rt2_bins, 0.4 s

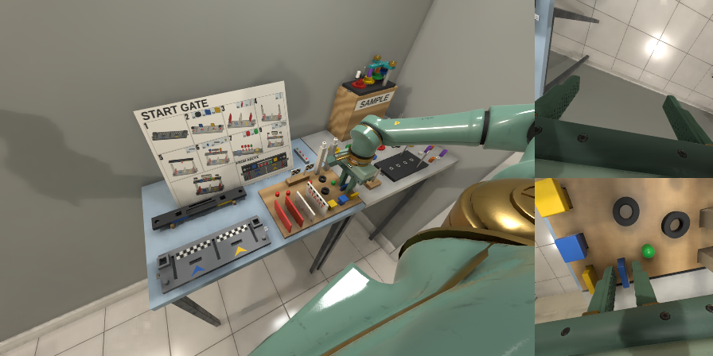R 343 -499 27, 0 0 -100, 99 -17 0, 22. L 474 338 250, 0 0 -100, 0 100 0, 110. Base. Camera 156 -46 529, 54 -39 -74, -58 -81 0

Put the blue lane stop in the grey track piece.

0 128 127 127 128 128 128 254 128 128 128 128 128 128 0 128 128 128
